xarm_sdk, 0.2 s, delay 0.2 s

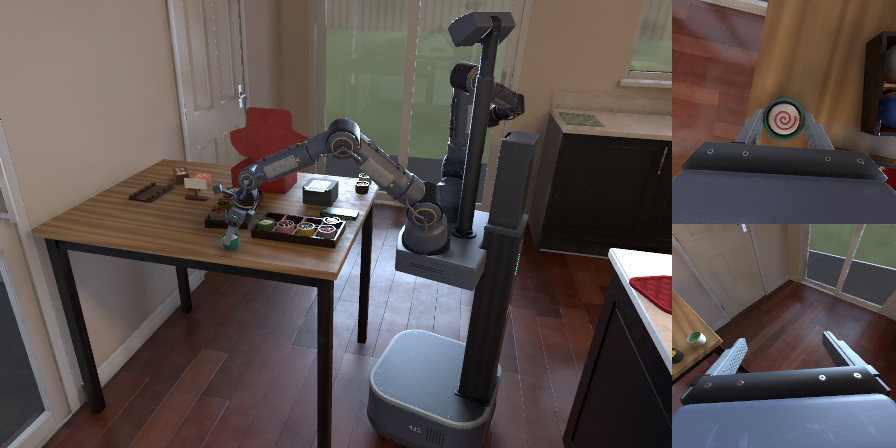R 93 -512 278, 74 -46 -50, -53 -85 0, 110. L 613 474 42, 34 14 -93, 36 -93 0, 57. Base. Camera -343 1563 758, 42 -80 -43, -88 -47 2
right.set_servo_cartesian([93.3, -511.6, 278.1, 180.0, -60.2, -31.9])
right.set_gripper_position(850)
left.set_servo_cartesian([613.4, 474.2, 42.1, -179.9, -21.7, 21.2])
left.set_gripper_position(437)
base.move(0.0, 0.0, 0.0)

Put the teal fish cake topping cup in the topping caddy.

right.set_servo_cartesian([93.3, -511.6, 278.1, 180.1, -60.3, -32.0])
left.set_servo_cartesian([614.0, 467.2, 67.3, -180.0, -21.8, 16.8])
left.set_gripper_position(399)
base.move(0.0, 0.1, 0.0)
